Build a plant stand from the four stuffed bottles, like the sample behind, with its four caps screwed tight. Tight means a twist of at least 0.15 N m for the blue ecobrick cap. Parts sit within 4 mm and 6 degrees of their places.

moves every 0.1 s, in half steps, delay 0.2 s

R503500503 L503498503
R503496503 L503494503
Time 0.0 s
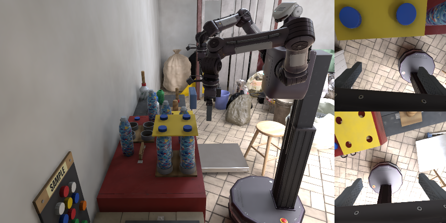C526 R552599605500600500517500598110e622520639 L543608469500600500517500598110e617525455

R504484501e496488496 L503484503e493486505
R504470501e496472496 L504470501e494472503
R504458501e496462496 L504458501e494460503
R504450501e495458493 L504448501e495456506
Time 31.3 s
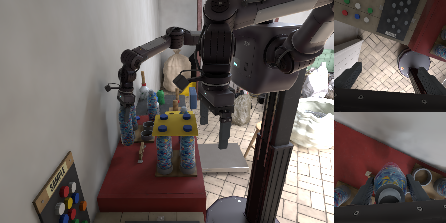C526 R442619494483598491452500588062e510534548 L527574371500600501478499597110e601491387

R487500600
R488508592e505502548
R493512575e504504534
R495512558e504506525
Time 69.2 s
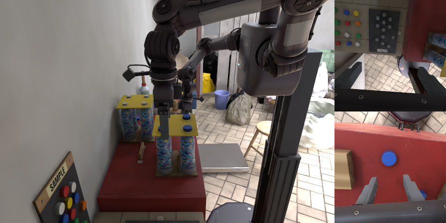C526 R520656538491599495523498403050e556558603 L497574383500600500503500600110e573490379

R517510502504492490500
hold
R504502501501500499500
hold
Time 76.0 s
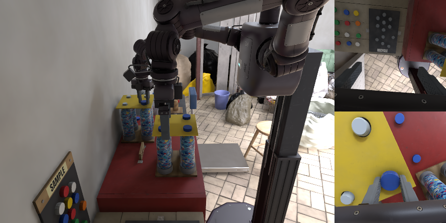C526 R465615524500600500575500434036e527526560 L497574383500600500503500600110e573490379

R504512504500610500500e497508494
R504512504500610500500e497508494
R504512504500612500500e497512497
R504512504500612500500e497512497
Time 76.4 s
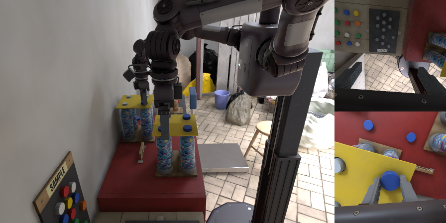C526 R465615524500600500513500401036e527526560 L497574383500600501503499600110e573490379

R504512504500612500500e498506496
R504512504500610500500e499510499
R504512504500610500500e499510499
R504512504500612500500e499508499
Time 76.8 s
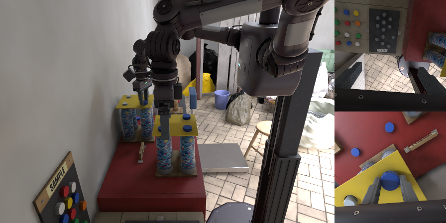C526 R465616524500600500435500424036e527527561 L497574383500600501503499600110e573490379

R504512504500612500500e499508499
R504512504500610500500e499508499
R503512503500610500500e498506496
R503512503500610500500e498506496
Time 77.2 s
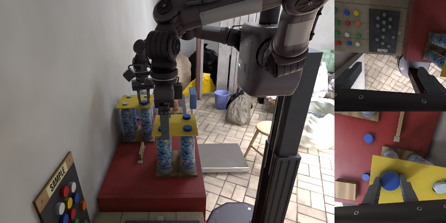C526 R465616524500600500400500507036e527527561 L497574383500600500503500600110e573490379

R504512501500612500500e499510499
R504512501500612500500e499514501
R503512503500610500500e499510499
R503512503500610500500e500502497
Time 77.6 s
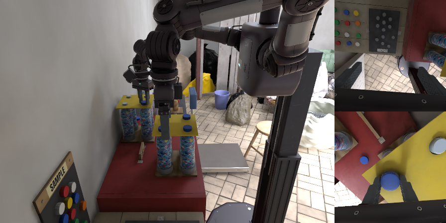C526 R465616524500600500431500572036e527527561 L497574383500600501503499600110e573490379

R504512501500610500500e497508494
R504512501500612500500e497510494
R503512503500608500500e497514497
R503512503500586500500e496518496
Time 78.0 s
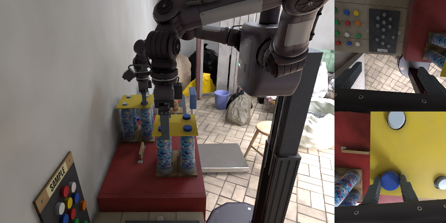C526 R465616524500600500517500599036e527527561 L497574383500600501503499600110e573490379

R503512503500560500500
R503512503500532500500
hold
hold
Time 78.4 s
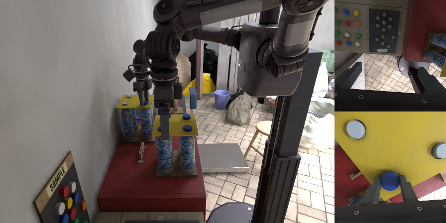C526 R465616524500600500552500586036e527529562 L497574383500600500503500600110e573490379

R504506504
R504500504500500500512
R503498503
hold
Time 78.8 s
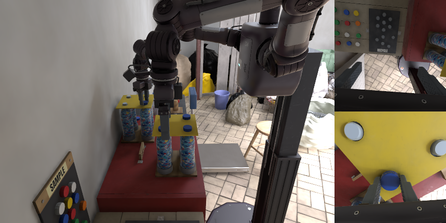C526 R465616524500600500552500586036e527529562 L497574383500600501503499600110e573490379

hold
hold
hold
R504500501500496500500
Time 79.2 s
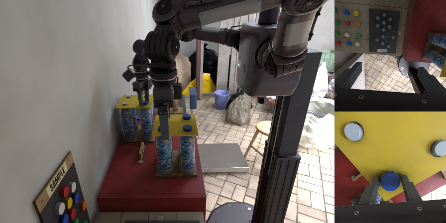C526 R465616524500600500552500586048e527529562 L497574383500600500503500600110e573490379

R503500503500470500500
R503500503500438500500
R503500503500412500500
R503500503500398500500e501480484
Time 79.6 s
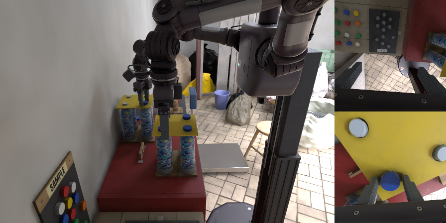C526 R465616524500600500530500595048e527528562 L497574383500600500503500600110e573490379

R503498503500394500500
R504498504500394500500
R504500504500392500500e502478483
R503500503500392500500e501486484
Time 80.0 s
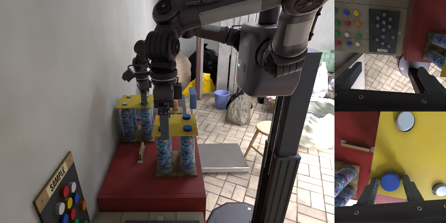C526 R465616524500600500445500583048e527523560 L497574383500600501503499600110e573490379

R503498503500392500500e497502489
R503498503500392500500
R503500503500392500500e498504493
R504500501500392500500e497512497
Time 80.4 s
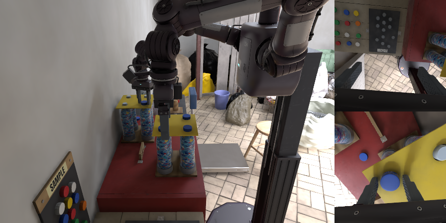C526 R465616524500600500403500526048e528520559 L497574383500600500503500600110e573490379

R504500504500392500500
R503498503500392500500e500498492
R504498501499392501500e497504494
R503500503500392500500e497508494
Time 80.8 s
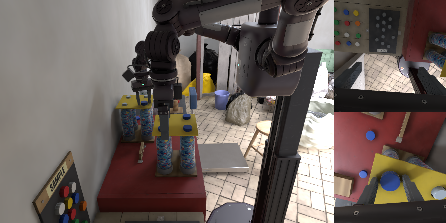C526 R465616524500600500415500447048e528520559 L497574383500600500503500600110e573490379

R503500503500392500500e497506492
R504498501500392500500e498504493
R503498503500392500500e498504493
R503498503500392500500e498506496
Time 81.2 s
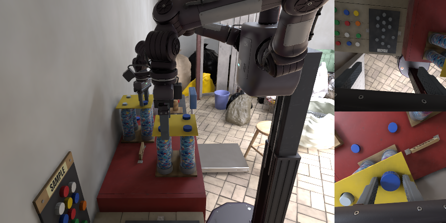C526 R465616524500600500492500400048e528520559 L497574383500600501503499600110e573490379

R504500501500392500500e498504493
R506500503500396500500e497504492
R503498503500410500500e497508494
R503498503500432500474
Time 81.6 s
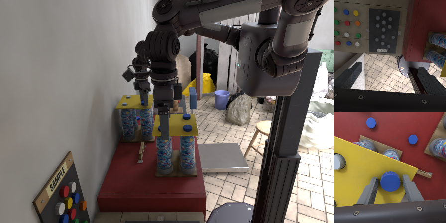C526 R465616524500600500558500419048e528520559 L497574383500600500503500600110e573490379

R503500503500464500500
R503498503500488500500
hold
hold
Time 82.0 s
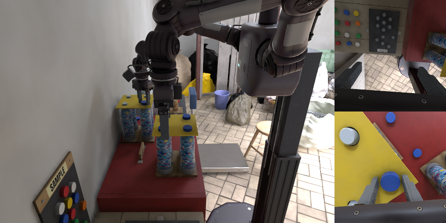C526 R465616524500600500581500442037e528520558 L497574383500600500503500600110e573490379

hold
R503500503
R503506503
R504512501499504501500
R503514503499524501500
R503514503499550499500
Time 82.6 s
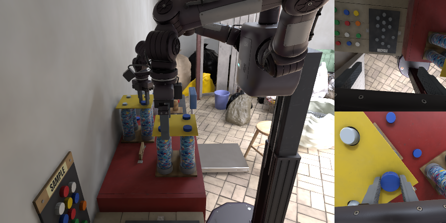C526 R465616524499600500579501439036e528520559 L498574383500600501503499600110e573490379

R503514503499578499500
R503514503500602500500
R503514503500612500500
R503514503500614500500e496530504
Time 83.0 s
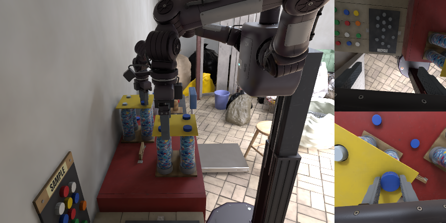C526 R465616524500600500527500404036e527525560 L497574383500600501503499600110e573490379

R503514503500614500500e496518496
R503514503500614500500e497510494
R503514503500612500500e498506496
R503514503500612500500e499510499
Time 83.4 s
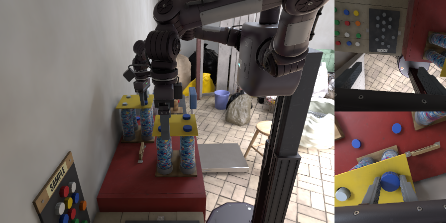C526 R465616524500600500455500411036e527527561 L497574383500600500503500600110e573490379

R503514503500614500500e499510499
R503514503500614500500e498508496
R504514504500614500500e499510499
R504514504500614500500e499508499
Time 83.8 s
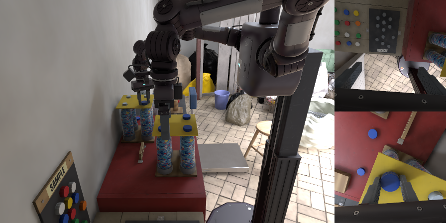C526 R465617524500600500403500475036e527527561 L497574383500600501503499600110e573490379

R504514504500614500500e499508499
R503514503500614500500e497510494
R504514504500614500500e497510494
R504514504500614500500e497508494
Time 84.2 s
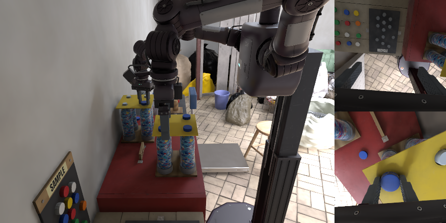C526 R465617524500600500418500557036e527527561 L497574383500600501503499600110e573490379

R504514504500614500500e495512493
R504514504500610500500e497508494
R504514504500588500500e497510494
R504514504500562500500e497514497
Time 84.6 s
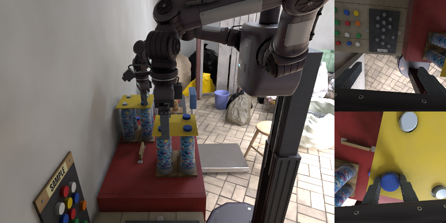C526 R465617524500600500487500599036e527527561 L497574383500600500503500600110e573490379

R504514504500534500500
hold
R504514504
hold
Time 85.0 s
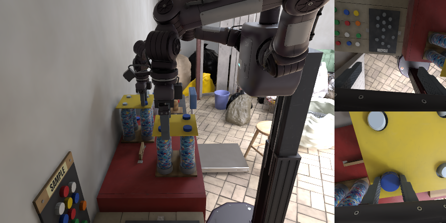C526 R465617524499600500515500599036e527528561 L497574383500600501503499600110e573490379

hold
R504506504
R504500504500502500511
R504498504
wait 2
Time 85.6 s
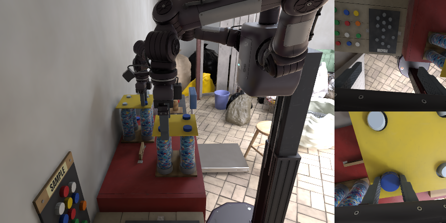C526 R465617524499600500515500599037e527528562 L497574383500600500503500600110e573490379

R506496503
R504484501
R504470501e499480486
R513460507499496499500e507466498
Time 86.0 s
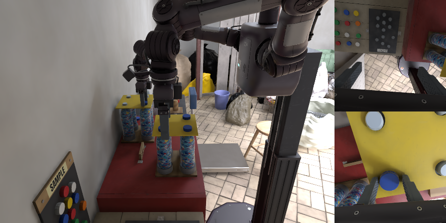C526 R465614524499600500516500599047e527527562 L497574383500600500503500600110e573490379

R530458517500490500500e515466522
R557470536499478501500e528474561
R580490552496466502503e542482587
R590520564496458502500
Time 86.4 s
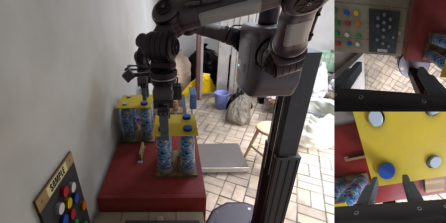C526 R473607529499600499504501600047e531520570 L497574382500600501503499600110e573490379

R588548567497452503500
R575570563497450503500
R560586558497450503500
R546600550499450504500e523536537
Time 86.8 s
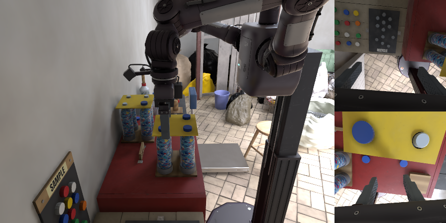C526 R491619543497600496468503595050e543522590 L497573383500600500503500600110e573490379

R533606541499450504500e512548525
R518606533499452504500e505560518
R507600528499452504500e499564510
R498586520497452506500
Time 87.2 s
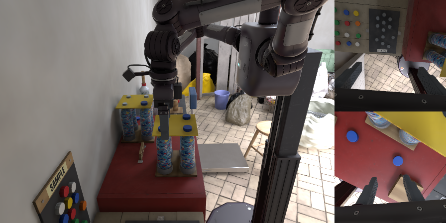C526 R496640550496600494439503579050e547532597 L497574383500600501503499600110e573490379

R493572510499456507500e487544491
R492554503500468506500e490538488
R492538500500480503500e490530488
R494518500499490501500e494514492
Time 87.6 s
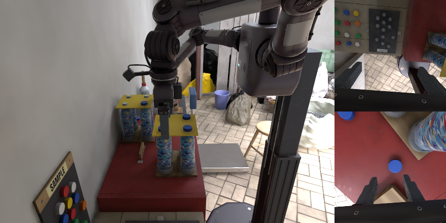C526 R495656553495600492417501556050e546543596 L497574383500600500503500600110e573490379

hold
hold
R504500501
R501502501
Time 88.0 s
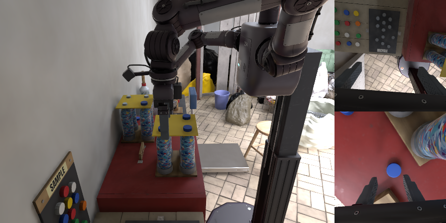C526 R494659553495599491415500552050e545544596 L497574383500600500503500600110e573490379

R497516500
R493530499501500501500
R490540499
R487542499
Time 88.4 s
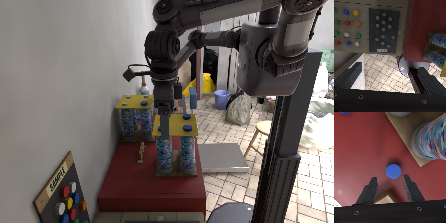C526 R493662553495600491415500552050e544546594 L497574383500600500503500600110e573490379

R494536500
R500524500
R501516501
R501510501
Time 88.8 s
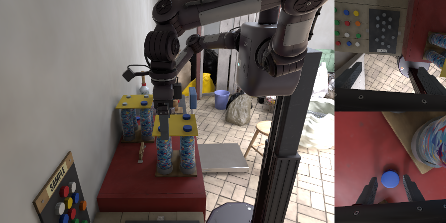C526 R491670553495600492415500553050e541551591 L497574383500600500503500600110e573490379

hold
hold
R503500500500500500472
hold
hold
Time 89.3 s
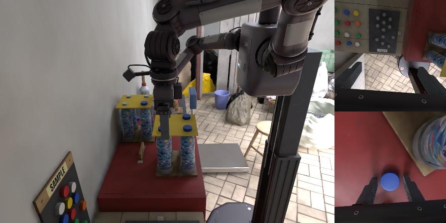C526 R491672553495600492415500552050e541552590 L497574383500600500503500600110e573490379

hold
hold
hold
hold
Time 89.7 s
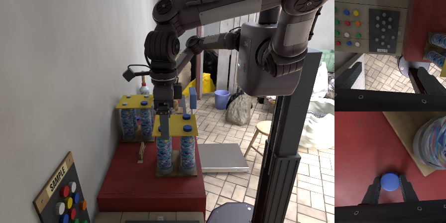C526 R491672553495600492415500552036e541552590 L497574383500600500503500600110e573490379

hold
hold
hold
R501498501
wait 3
R501484501
R503468500
R508458500e505470510
R516450501
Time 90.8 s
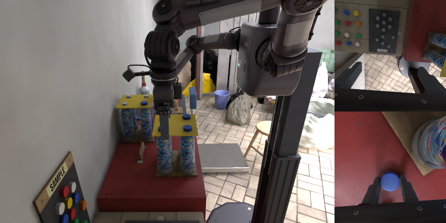C526 R490669553494599492415500553036e542551591 L497574383500600500503500600110e573490379

R520440502
R524434500500498500500
R525426499500486500500
R525420499499470499500
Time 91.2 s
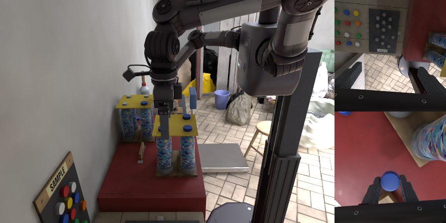C526 R495654553494599492414499551036e546543597 L497574383500600500503500600110e573490379

R527422500500446497500
R527430500501424499500e509454502
R524438498500406500500e506464500
R520444499500394500500e500476494
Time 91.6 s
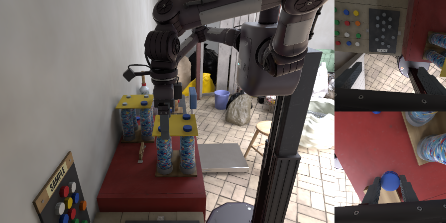C526 R500638553499600490400500506036e551534601 L497574383500600500503500600110e573491379

R510452498500388500500
R497454494500386500500
R481448491500386500500
R467442489500386500500e460450446
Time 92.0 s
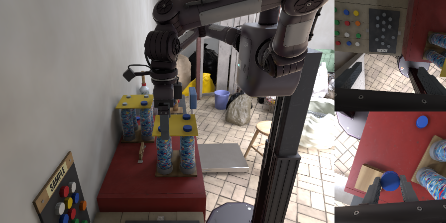C526 R501627552507600493429500429036e550527599 L497574383500600500503500600110e573491379

R456440489500386500500e458446437
R449438491500388500500e460450431
R442442495501388501500e464450424
R438446497501386501500
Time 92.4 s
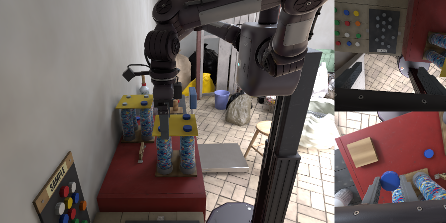C526 R490614549510599501507500400036e543516587 L497574383500600500503500600110e573490379

R439456501500388500500
R443464502500390500500
R446472505500390500500e480502460
R452478505500390500500e481518477
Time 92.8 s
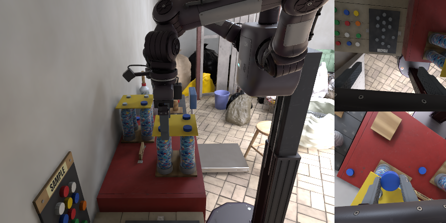C526 R476605549506599509580500440036e538507572 L497574383500600500503500600110e573490379

R459486506500402500500e484516482
R465490506500420500500e488512484
R476498505500444500500e489510485
R486504503500466500500
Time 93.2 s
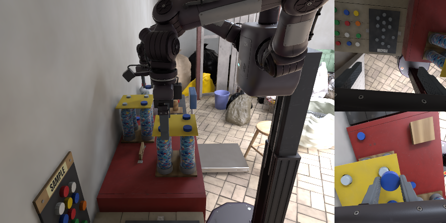C526 R467602550500599510600500503036e535509569 L497574383500600500503500600110e573490379

R494502503500482500500
hold
hold
hold
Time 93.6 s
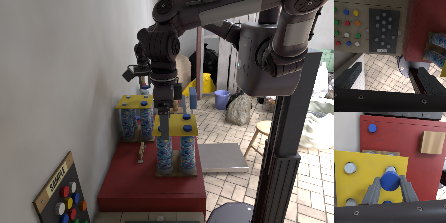C526 R465603550499599510599500514036e534510568 L497574383500600501503499600110e573490379

hold
hold
R504500504
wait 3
R503512503
